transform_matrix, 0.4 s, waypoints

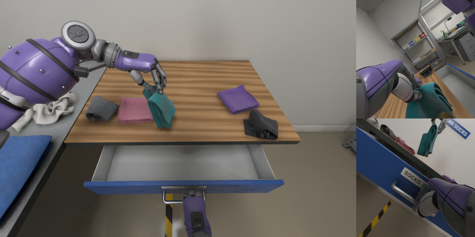R 268 -34 693, 36 3 -93, 93 5 36, 0, tips 14 49 121, 18 56 124, 4 53 123, -12 55 120. L 532 60 976, -1 -42 -91, 0 91 -42, 4, tips 15 -32 125, 22 -51 126, 3 -52 126, -13 -47 122. Base. Head 0 50. Camera 179 0 1255, 64 0 -77, 0 -100 0
right matrix: -0.058 0.932 0.359 0.268 0.998 0.051 0.028 -0.034 0.008 0.360 -0.933 0.693; gripper: 0.000; thumb: 0.014 0.049 0.121; index: 0.018 0.056 0.124; middle: 0.004 0.053 0.123; ring: -0.012 0.055 0.120
left matrix: -1.000 -0.002 -0.006 0.532 0.000 0.908 -0.419 0.060 0.006 -0.419 -0.908 0.976; gripper: 0.004; thumb: 0.015 -0.032 0.125; index: 0.022 -0.051 0.126; middle: 0.003 -0.052 0.126; ring: -0.013 -0.047 0.122
base: 0.000 0.000 0.000
head: -0.001 0.871

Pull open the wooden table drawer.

right matrix: -0.058 0.934 0.353 0.260 0.998 0.053 0.024 -0.033 0.004 0.354 -0.935 0.694; thumb: 0.020 0.075 0.105; index: 0.019 0.037 0.116; middle: 0.005 0.050 0.121; ring: -0.012 0.053 0.120
left matrix: -1.000 0.006 -0.005 0.531 0.008 0.907 -0.420 0.060 0.002 -0.420 -0.907 0.976; gripper: 0.000; thumb: 0.019 -0.066 0.111; index: 0.019 -0.031 0.117; middle: 0.005 -0.041 0.120
head: -0.002 0.868
